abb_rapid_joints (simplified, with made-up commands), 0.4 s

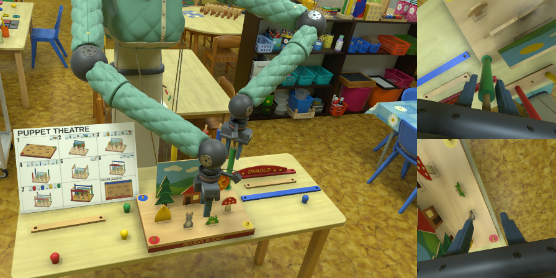R joints 70 10 -89 52 -104 75 -37, 965 3 182, 0 0 -100, 98 -18 0, 50. L joints 81 42 -112 102 76 -64 -160, 728 201 200, 0 1 -100, -70 -72 0, 34. Torso joints 911. Camera 1790 -391 1006, -77 35 -53, 35 93 11
T_ROB_R: MoveAbsJ [69.7,10.3,-89.2,51.7,-104.4,74.8,-36.8], v10, fine, tool0;
T_ROB_R: g_MoveTo 50.1;
T_ROB_L: MoveAbsJ [81.1,42.3,-112.0,101.8,75.8,-64.4,-160.0], v10, fine, tool0;
T_ROB_L: g_MoveTo 33.9;
Set_torso [911.2];

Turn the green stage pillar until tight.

T_ROB_R: MoveAbsJ [69.8,10.4,-89.2,51.9,-104.4,74.9,-36.7], v10, fine, tool0;
T_ROB_L: MoveAbsJ [79.2,43.0,-109.3,101.9,75.0,-66.1,-126.5], v30, fine, tool0;
T_ROB_L: g_MoveTo 34.4;
Set_torso [909.8];
